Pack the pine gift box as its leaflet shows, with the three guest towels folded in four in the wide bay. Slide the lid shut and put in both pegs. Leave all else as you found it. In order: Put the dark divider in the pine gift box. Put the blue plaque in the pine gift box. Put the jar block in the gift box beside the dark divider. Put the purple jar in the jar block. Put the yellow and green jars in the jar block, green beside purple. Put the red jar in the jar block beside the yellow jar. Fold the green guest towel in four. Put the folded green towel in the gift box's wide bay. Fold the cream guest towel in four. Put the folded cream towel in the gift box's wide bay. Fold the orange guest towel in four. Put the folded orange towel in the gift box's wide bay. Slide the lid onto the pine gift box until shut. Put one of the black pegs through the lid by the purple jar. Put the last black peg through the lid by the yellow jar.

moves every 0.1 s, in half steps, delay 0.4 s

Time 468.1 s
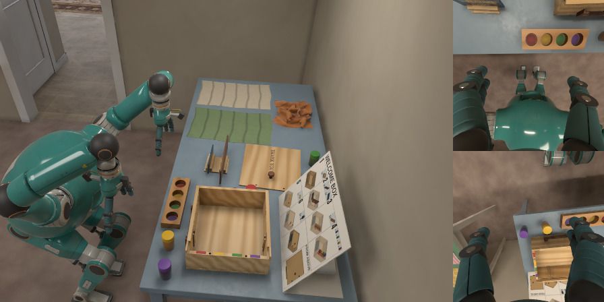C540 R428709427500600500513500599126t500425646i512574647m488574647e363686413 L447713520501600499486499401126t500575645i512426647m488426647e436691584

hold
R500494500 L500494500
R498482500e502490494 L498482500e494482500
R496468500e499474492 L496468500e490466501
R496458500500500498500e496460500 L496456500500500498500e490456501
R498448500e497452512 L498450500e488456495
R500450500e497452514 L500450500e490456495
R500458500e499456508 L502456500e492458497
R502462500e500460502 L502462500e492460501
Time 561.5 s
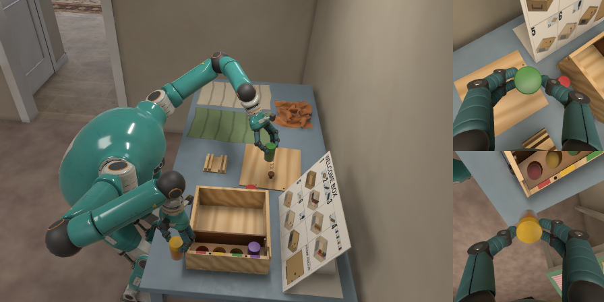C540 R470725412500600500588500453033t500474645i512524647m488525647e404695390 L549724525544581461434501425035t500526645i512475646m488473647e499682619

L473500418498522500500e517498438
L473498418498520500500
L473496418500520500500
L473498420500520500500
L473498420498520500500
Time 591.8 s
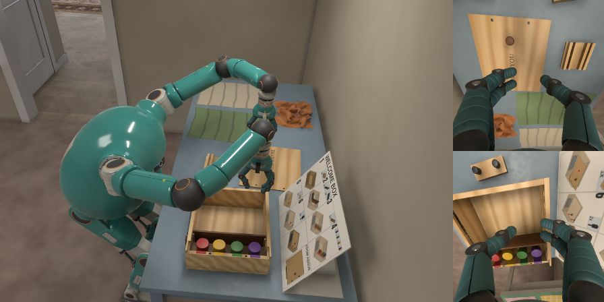C540 R532727474500600500599500486039t500471645i512527646m488527647e479688425 L543724549500600500401500514038t500528646i512473647m488473647e504682610

B494525501
B494527501
B493529500
B493531500
B493533500
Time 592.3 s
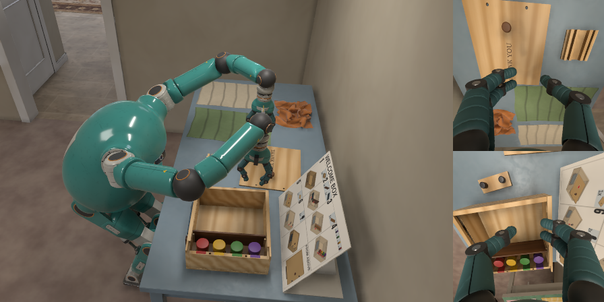C540 R532727484500600500599500486039t500471645i512527646m488527647e479688436 L542724559500600500401500514038t500528646i512473647m488473647e503682621

B492534500
B492535500
B492536501
B491538500
B491538500
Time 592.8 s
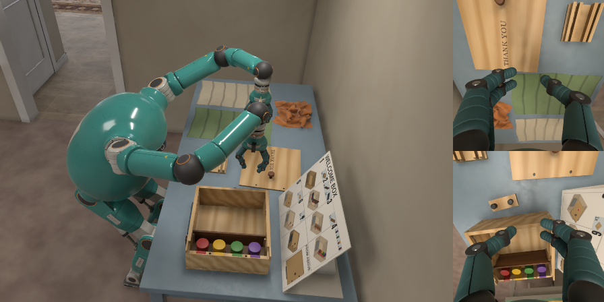C540 R530727501500600500599500486039t500471645i512527646m488527647e478688453 L541724576500600500401500514038t500528646i512473647m488473647e502682638

B491539500
B491539501
B491540500
B491540500
B491539500
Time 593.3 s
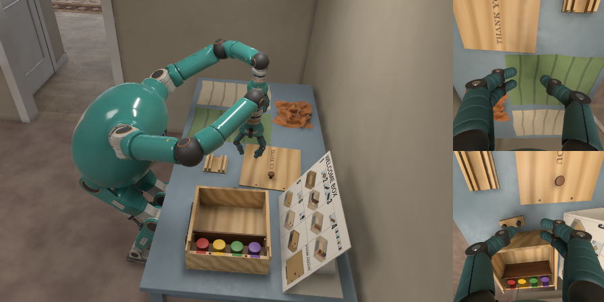C540 R529727522500600500599500486039t500471645i512527646m488527647e476688473 L539724597500600500401500514038t500528646i512473647m488473647e500682658

B491538501
B492538501
B492537500
B492536500
B492535500
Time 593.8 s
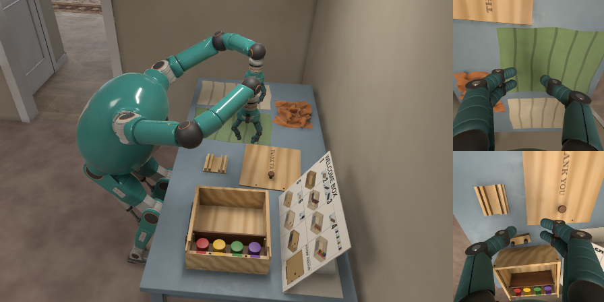C540 R527727545500600500599500486039t500471645i512527646m488527647e474688495 L537724619500600500401500514038t500528646i512473647m488473647e498682681

B492534500
B492532500
B493530501
B494528501
B494526500
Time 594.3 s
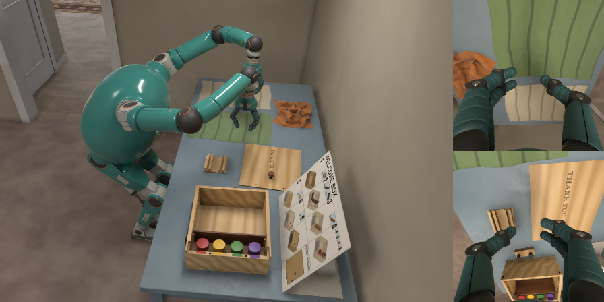C540 R526727565500600500599500486039t500471645i512527646m488527647e473688516 L536724640500600500401500513038t500528646i512473647m488473647e497682701

B495524500
B495522500
B496519500
B496516500
B497514500
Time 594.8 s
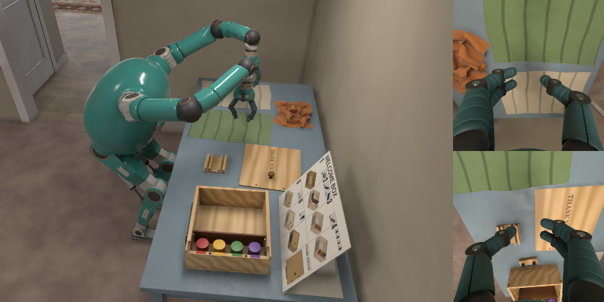C540 R524727582500600500599500486039t500471645i512527646m488527647e472688533 L534724657500600500401500513038t500528646i512473647m488473647e495682718

B497511500
B498508500
B499506500
hold
hold
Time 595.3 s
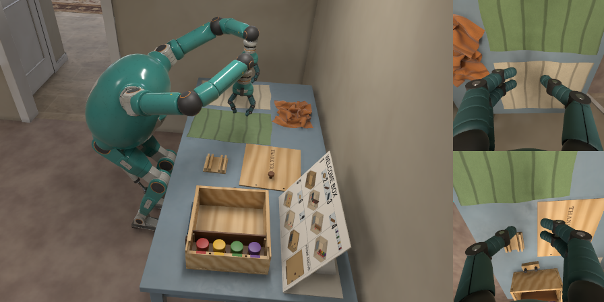C540 R523727592500600500599500486039t500471645i512527646m488527647e471688543 L533724667500600500401500513038t500528646i512473647m488473647e494682728

hold
hold
hold
R502502502 L502502500
R508508501 L508508495
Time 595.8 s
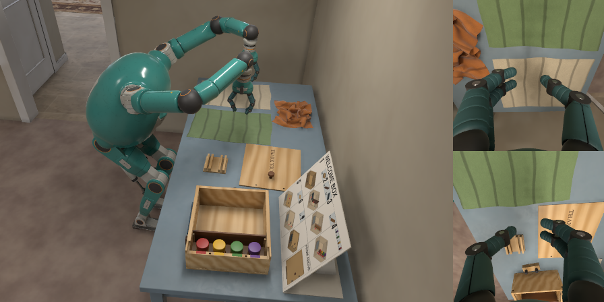C540 R523727595500600500599500486039t500471645i512527646m488527647e471688546 L533724670500600500401500513038t500528646i512473647m488473647e494682731

R518518503 L515518491
R533530505 L527530484
R543540507 L536540479
R551550508 L544552474
R559554509 L550558470
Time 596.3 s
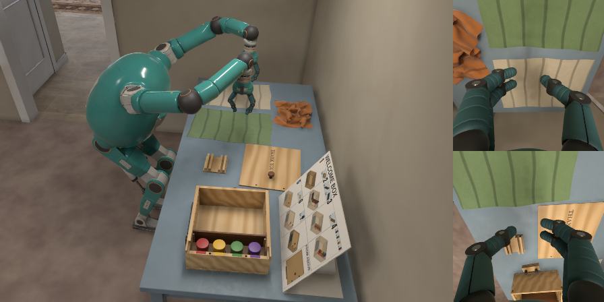C540 R524727595500600500599500486039t500471645i512527646m488527647e471689546 L534724669500600500401500513038t500528646i512473647m488473647e495683731

R563558511 L554560468
R561558511502498498500 L554560468498502498500
R557558509 L548558470
R549552508 L540552477
R535546505 L531546483
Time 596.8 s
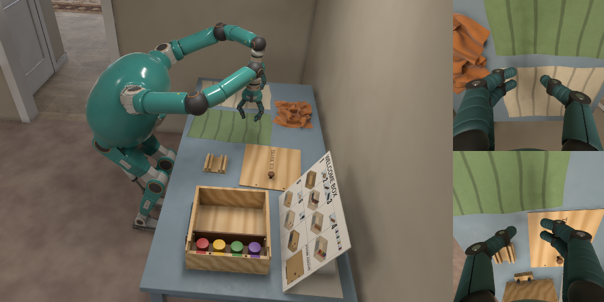C540 R536739597499600500599501486039t500471645i512527646m488527647e478695553 L544736663499600500401499513038t500528646i512473647m488473647e500689722

R524540504e510512519 L521542488
R518538501e505512514 L513540493
R512538501 L512540497
R510542499 L510540497
R508544499 L506542498
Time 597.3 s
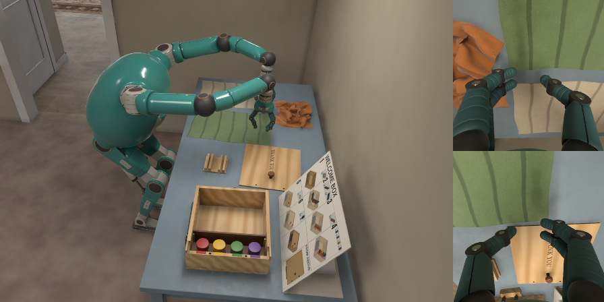C540 R550754600500600501599500487039t500471645i512527646m488527647e484703564 L556751656500600499401500514038t500528646i512473647m488473647e504698709

R506534500 L506534500
R504528500 L504528500
R502514500 L502516500
L500506500
R500500500
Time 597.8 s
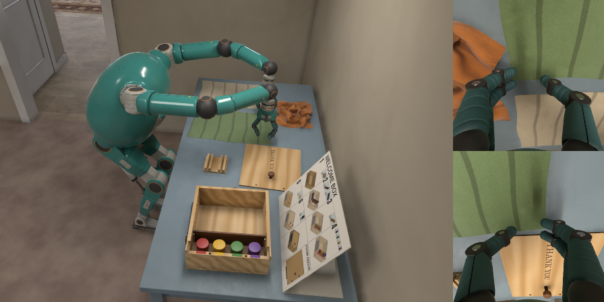C540 R553765600500600501599500487039t500471645i512527646m488527647e486708567 L559762655500600499401500514038t500528646i512473647m488473647e505704707

hold
hold
R500504500 L500504500
R500508500 L500508500
R500512500 L500512500
R500512502 L500512498
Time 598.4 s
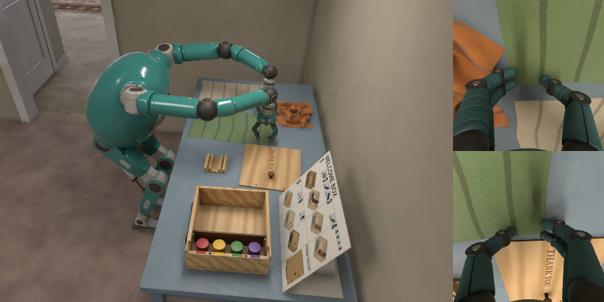C540 R554769600500600501599500487039t500471645i512527646m488527647e486710567 L560766655500600499401500514038t500528646i512473647m488473647e506706707

R500510502 L500510498
R498508500 L500508500
R498506500 L500508500
hold
hold
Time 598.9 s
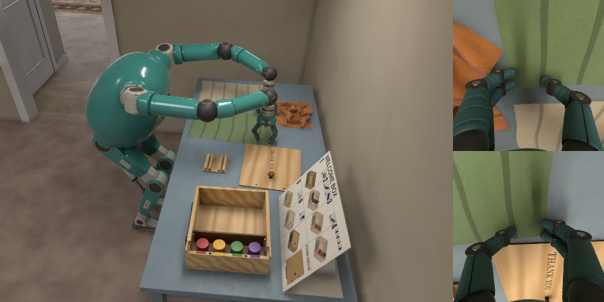C540 R554771600500600501599500487039t500471645i512527646m488527647e486711567 L560769655500600499401500514038t500528646i512473646m488473647e506707706

Rt500503500i500498500m500498500 L498506500t500496499i500502500m500502500
R498504500t500511497i500492498m500492498 L496504500t500489497i500507498m500508498
R496504500t500519494i500486496m500485496 L496504500t500482494i500513496m500514496
R496504498t500521492i500483495m500483495 L496504502t500480493i500516496m500516496
R496502498t500516494i500486496m500486496 L496502502t500485495i500514497m500513497
R496500500t500507499i500492499m500492499 Lt500508505i500496503m500496503
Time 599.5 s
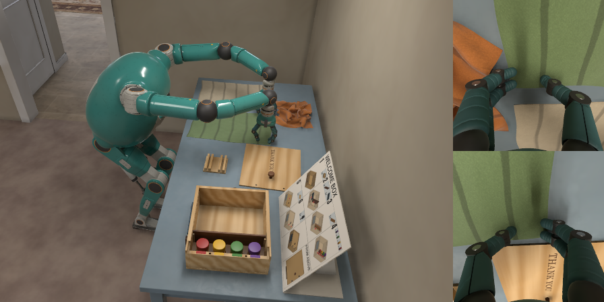C540 R554772600501600501599499487037t500472645i512527646m488527646e486712567 L560769655501600499401501514036t500527645i512474646m488473646e506707707

Rt500487507i500508504m500508504 L496498500t500509506i500494504m500494504
R496500500t500486508i500510505m500510505 Lt500504503i500498502m500498502
Ri500508504m500508504 L496502500t500504502i500497502m500497502
R496502500t500497502i500501502m500502502 Lt500501501i500500501m500500501
Rt500504499i500497500m500497500 L496502502t500497500i500502500m500502500
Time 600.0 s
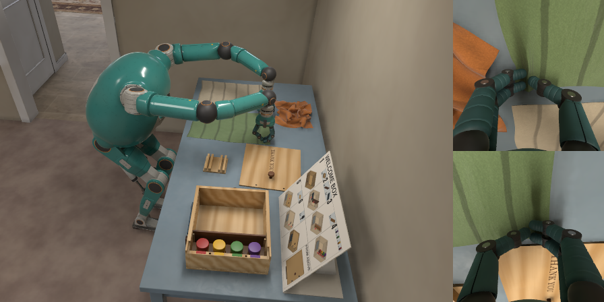C540 R553772600500600501599500487000t500495639i512509642m488508642e486712565 L559769655500600499401500514008t500511642i512487644m488487644e506707708

R496504500t500512496i500491497m500491497 Lt500488495i500508497m500508497
R496504500t500519491i500485494m500485494 L496504500t500481491i500514494m500514494
R496504500t500517492i500486494m500486494 L496502500t500483492i500514495m500514495
R496500500i500490497m500490497 L496500500t500489495
Rt500504499i500495499m500495499 L496500500
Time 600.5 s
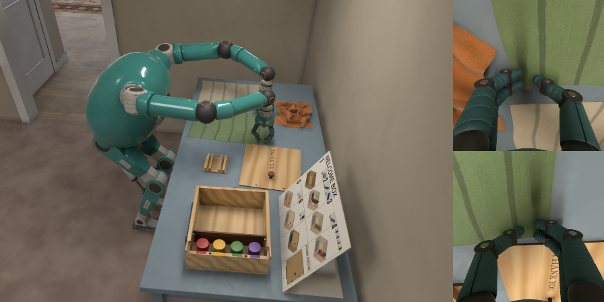C540 R552772600501600501599499487012t500486644i512515646m488515646e485712564 L558769655501600499401501514012t500514644i512485646m488485646e506707709

R496500500t500490506i500507504m500507504 L496500500t500490496i500509497m500509497
Rt500496503i500502502m500502502 Lm500510497
R496500500t500493505i500503503m500503503 L496502500m500510496
Rt500499503i500499502m500500502 L496502500t500489495i500510496m500511496
Rm500499502 Li500511496
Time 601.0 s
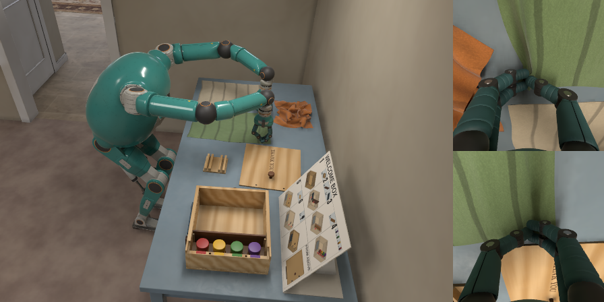C540 R551772600500600501599500487000t500498640i512505643m488505643e485712563 L557769655500600499401501514000t500504641i512493643m488492644e506707710

Rt500502501i500497501m500497501 Lt500488494m500511495
Rt500504501i500496501m500496501 Lm500512495
Rt500504500i500495500m500496500 Li500511495
Rt500505500i500495500m500495500
Rt500507497i500494498m500495498 Lt500487493
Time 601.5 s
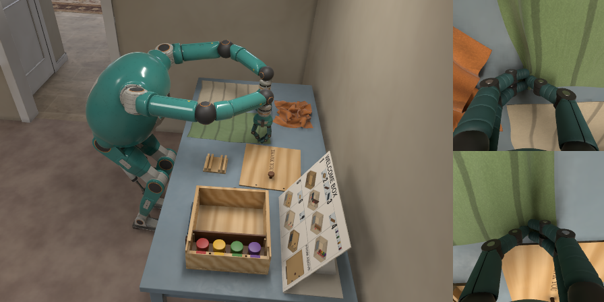C540 R550772600501600501599500487000t500493645i512507646m488507646e485712563 L556769655501600499401501514000t500504642i512493644m488493645e505707711

Rt500515492i500489494m500489494
R498504500t500522487i500483491m500483491 L500498502
R498500500 L500494502
R500494500 L500490500
R500492500 L500488500i500511495
R500492502 L500488500m500512494
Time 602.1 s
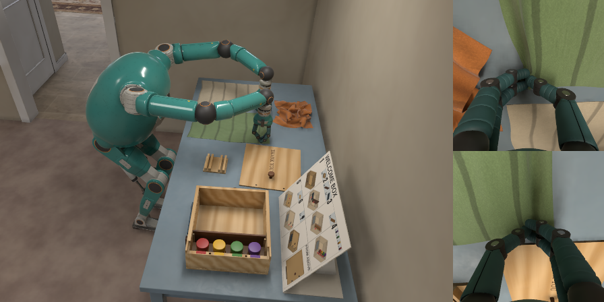C540 R550772600501600501599500487000t500497646i512502647m488502646e485711563 L556769655500600499401501514000t500504642i512494644m488493645e505707711

R502494500 L500488500
R504496500t500512493i500491495m500491495 L502488500i500511495
R504496500t500502497i500499498m500498498 L500490500
R506498502t500487501i500513501m500512501 L500494500
R506500502t500494501i500505501m500505501 L500498500
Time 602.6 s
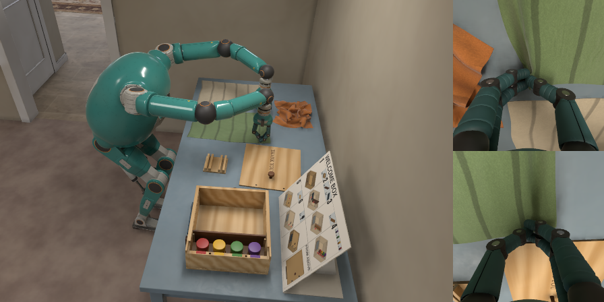C540 R550770600500600501599500487000t500499645i512501646m488501646e485711563 L556766655500600499401500514000t500503642i512494644m488493645e505705711

R506500500t500488501i500512501m500512501
R508500497t500495500i500505500m500505500
R508500499500500498500t500488500i500512500m500512500
R506500502t500497500i500504500m500503500
R506500500t500490500i500510500m500510500
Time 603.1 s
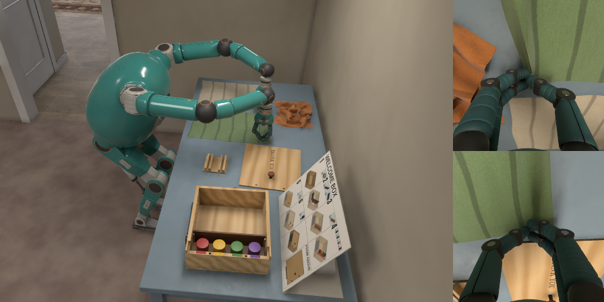C540 R551770600500600501599500487000t500492645i512507646m488507646e485711564 L556764655500600499401500514000t500503642i512494644m488493645e505704711

R506502500t500490500i500511500m500511500
R504504500t500490500i500510500
R502504500
R502506498
R500508500
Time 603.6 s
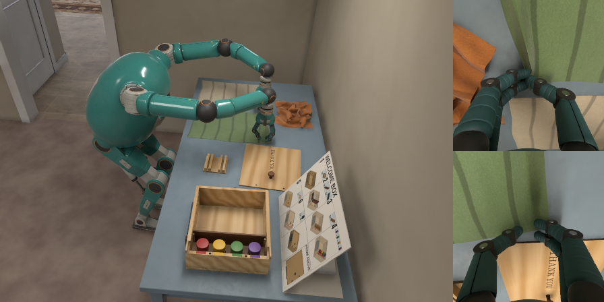C540 R553770600501600501599499487018t500482645i512517646m488517647e486711566 L556764655500600499401500514000t500503642i512494644m488493645e505704711

R500508500
R500506500
R500508500
R500508500
R500508500
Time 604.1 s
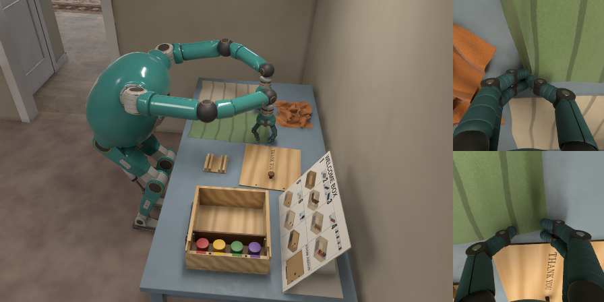C540 R554771600501600501599499487038t500472645i512527647m488527647e486712566 L556764655500600499401500514000t500503642i512494644m488493645e505704711

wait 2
R498508500t500503499i500498500m500497499
R496508500t500511498i500493499m500491498
R496508500t500518495i500487497m500486496
R496508500t500520493i500484496m500484496
R496506498t500516494i500485496m500486496
R494504498t500510497i500490498m500490498
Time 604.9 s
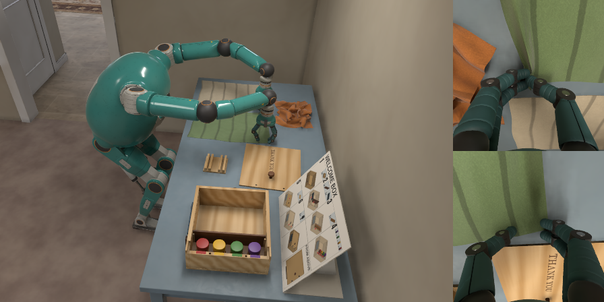C540 R554772600501600501599499487037t500472645i512527646m488527647e486712566 L556764655500600499401500514000t500503642i512494644m488493645e505704711

Rt500487506i500508504m500508504
R496500502t500487507i500510505m500509504
Rt500487506i500511505m500510504
R496504500m500505502e500496496
Rt500502500i500498500m500496499e498492496 Le502492500
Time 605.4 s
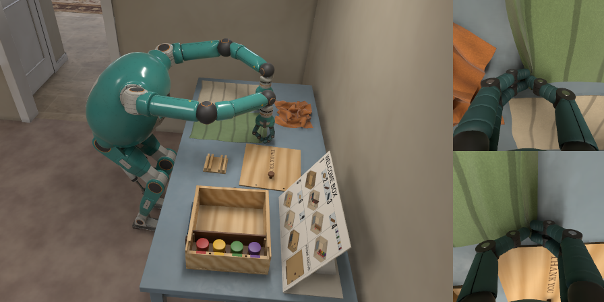C540 R553773600501600501599499487000t500494638i512510642m488510642e486713565 L556764655500600499401500514000t500503642i512494644m488493645e505704711

R496508498t500511496i500491497m500489496
R494508498t500517492i500485495m500483494
Rt500516493i500486495m500486495
R496504500m500490497
Rt500509496i500492498m500491497
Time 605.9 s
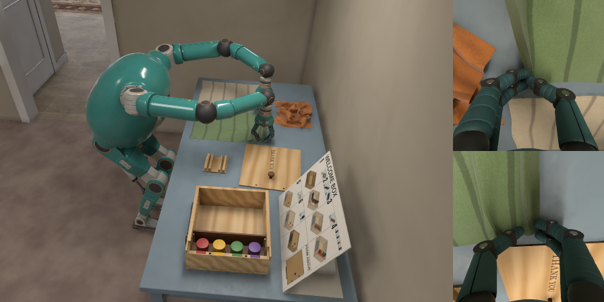C540 R552772600501600501599499487015t500484644i512517646m488518646e485711564 L556765655500600499401500514000t500503642i512494644m488493645e505704711

R496502500t500510496
R496502500i500491497m500490496
R496504500t500511495
R496504500i500490496m500489496
Rt500511495
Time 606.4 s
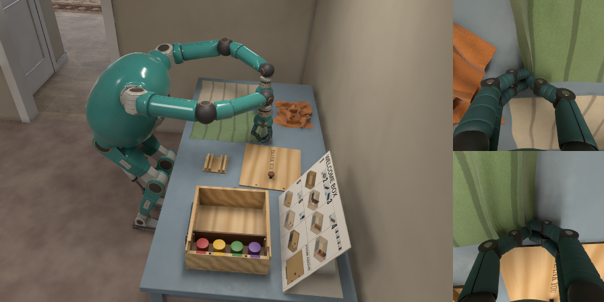C540 R551773600501600501599499487000t500495641i512507643m488507644e485711563 L556764655500600499401500514000t500503642i512494644m488493645e505703710

R498504500
Rt500512494
Rm500488495
Ri500489496
hold
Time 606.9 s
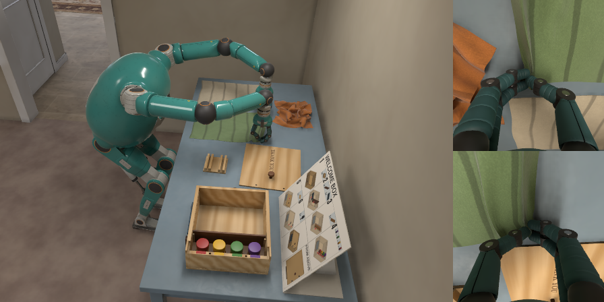C540 R550772601501600501599499487000t500495642i512507644m488507645e485711562 L556764655500600499401500514000t500503642i512494644m488493645e505703710

R498504500 L500498500
R496498500 L496494500
R494490500t500513494 L490488501
R492480501 L486482501
R490472499i500489495 L484478503
R486468501m500487495 L478474504
R484466501t500514493i500488495 L474474504
R480462500m500487494 L470472504500498500500
R476462500500498500500m500486494 L468470503
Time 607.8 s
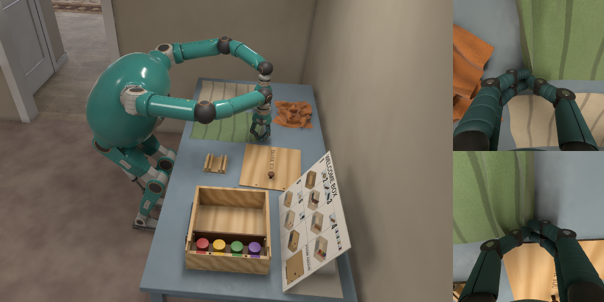C540 R548769601501600501599499487000t500495642i512506645m488507645e484710561 L554761655500600499401501514000t500503642i512494644m488493645e505702712

R470464500i500487494 L466470503500498500500
R466466501500498500500t500515492 L464470503
R466468501 L464470505500498502500
R466468501500498502500 L464470503500496502500
R466468501500498502500 L464470505
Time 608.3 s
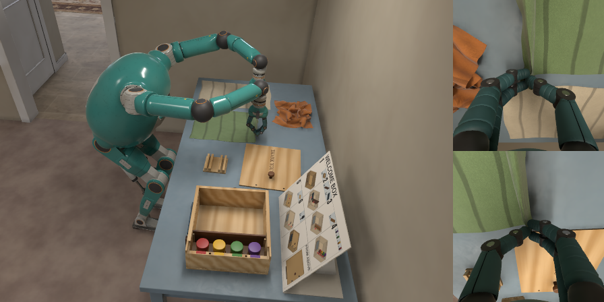C540 R543760601501600501599499488000t500495643i512506645m488507645e482705557 L546753656501600499401501513000t500503642i512494644m488493645e503697718

R464468501500498500500m500486493 L464470505
R464468501500498500500e485476483 L464470505500498500500
R466468501500498502500 L462470503
R466468501500498502500 L464470505500498500500
R464470501500498500500 L464474505
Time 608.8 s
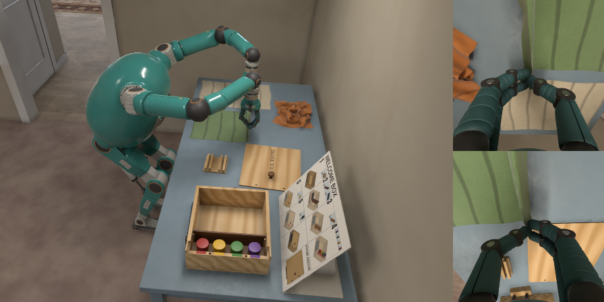C540 R533750601501600501599499490000t500495643i512506645m488507646e478700551 L536745657500600499401501511000t500503642i512494644m488493645e500692723

R464474499500498500500 L464478505500498502500
R466478499 L464482503
R466482501500498502500 L466488503500498500500e489484511
R466486501498496502500 L464492505500496500500
R466492501 L464496505
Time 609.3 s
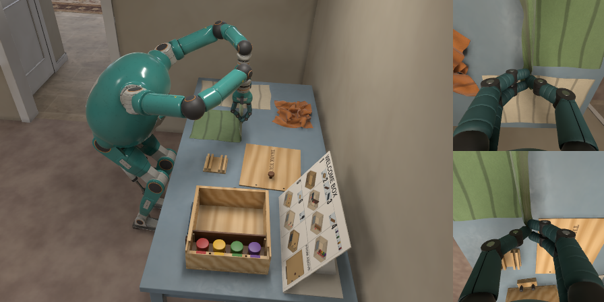C540 R524742602502600501600498492000t500495643i512506645m488507646e474695546 L526738658501600499400501509000t500503642i512494644m488493645e498687728

R466498501500498500500 L464500505
R466504499 L464506505
R466508499e485492485 L464510505
R466512501e485496483 L466514505
R466518501 L466520507
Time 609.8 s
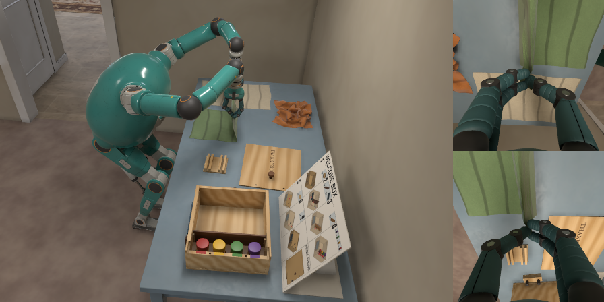C540 R514738602501600500600499494000t500495643i512506645m488507646e470693543 L516735659501600499400501507000t500503642i512494644m488493645e495684731

R466524501 L466526507
R466528501 L464528505
R466532499 L464532505
R466534499 L464534507
R466536501 L464534507e498504506
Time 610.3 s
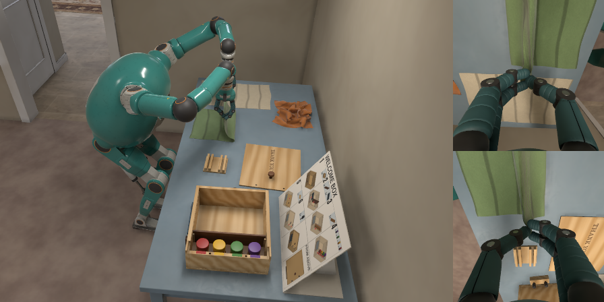C540 R504741603501600501600499494000t500495643i512506645m488507646e466692538 L506739660501600499400501507000t500503642i512494644m488493645e494684734

R466534501 L466534507e498502504
R466534499 L466532507
R468534499 L466532507
R470532498 L468530507
R472528498 L472528506
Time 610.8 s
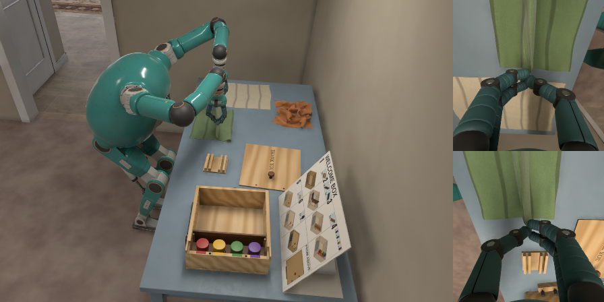C540 R495749603501600501600499494000t500495643i512506645m488507646e464695535 L497747661501600499400501507000t500503642i512494644m488493645e494686736

R476524498 L476524506
R480522498 L478520506
R486518497 L482516505
R488514497 L488514505
L494510504i500512495
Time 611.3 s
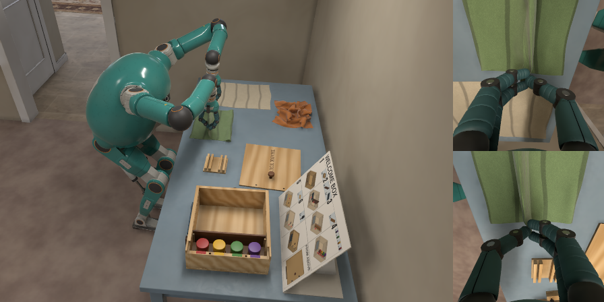C540 R486757604501600501600499494000t500495643i512506645m488507646e462698532 L489755662501600499400501507000t500503642i512494644m488493645e494688737

L498504504502500502500
hold
hold
R496506496 L494506504m500513494
R490512497 L488510505
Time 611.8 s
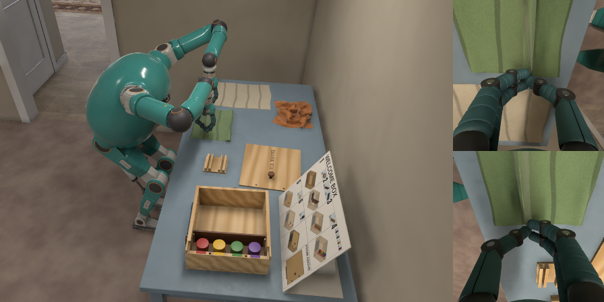C540 R483760604501600501600499494000t500495643i512506645m488507646e462700531 L485758662501600499400501507000t500503642i512494645m488493645e495689736

R486514497e496498496 L484514505
R484516497 L484516505t500487493
R484516497 L482518505e502500498
R484516497 L482518505
R482516497 L482516505
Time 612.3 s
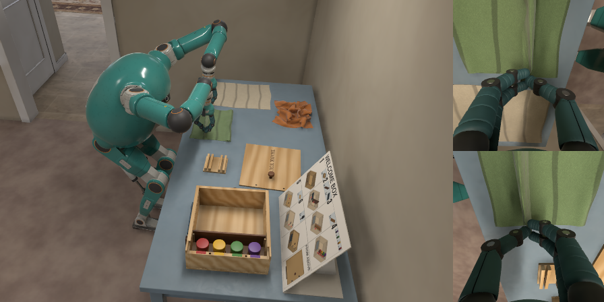C540 R482761604501600501600499494000t500495643i512506645m488507646e462700531 L484759662500600499400500507000t500503642i512494645m488494645e495689736

R482518497 L480516506
R482516495 L482516505
R484516495 L483516507
R486514497 L485514507
R490510497498500500500 L488512505
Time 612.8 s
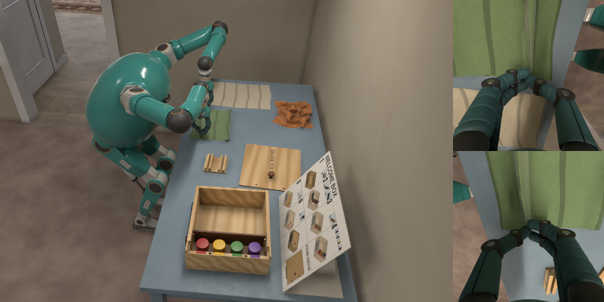C540 R476766605501600501600499494000t500495643i512506645m488507646e462701531 L479763663500600499400501507000t500503642i512494645m488493645e496690735

R494506496t500509495i500492496m500491495 L492506505t500493496i500508496m500508496
R498502496t500499500i500500499m500500499 L496500504t500503501i500499500m500499500
R500498496t500487502i500511501m500510501 L498498504t500514503i500490501m500490501
R500496496t500490502i500508501m500507501 L498496504t500511503i500493501m500493501
R500494500t500484502i500514501m500514501 L498496502t500516502i500487501m500487501
